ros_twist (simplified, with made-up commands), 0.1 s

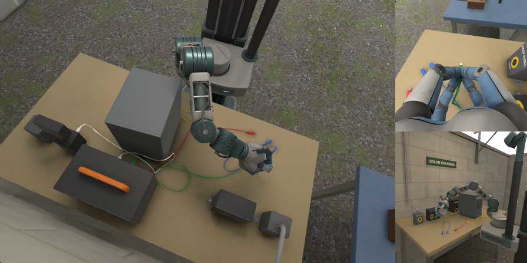R 534 314 124, -13 76 -63, 74 -36 -58, 6, tips 0 -10 158, 10 0 158, 0 15 156, -15 0 156. Base. Camera 858 53 922, -43 -4 -90, -27 96 9

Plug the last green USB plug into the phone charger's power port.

twist: {linear: {x: 0.071, y: -0.170, z: 0.102}, angular: {x: -0.14, y: -0.04, z: -0.57}}
gripper: {position: 0.000}
thumb: {thumb_x: 0.000, thumb_y: 0.000, thumb_z: -0.010}
index: {index_x: -0.010, index_y: 0.000, index_z: -0.010}
middle: {middle_x: 0.000, middle_y: -0.010, middle_z: -0.010}
ring: {ring_x: 0.020, ring_y: 0.000, ring_z: -0.010}
cmd_vel: {linear: {x: 0.000, y: 0.000}, angular: {z: 0.00}}
